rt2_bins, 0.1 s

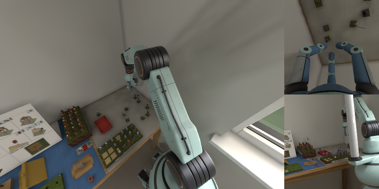R 540 -172 162, -10 0 -100, 63 78 -6, 26, tips 0 -21 146, 19 10 147, -18 10 147. Base. Head -41 46. Camera 34 157 698, 53 -46 -72, -65 -76 0

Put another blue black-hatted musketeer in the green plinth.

0 132 122 123 128 128 132 209 128 128 128 128 128 128 128 128 128 128 128 128 128 128
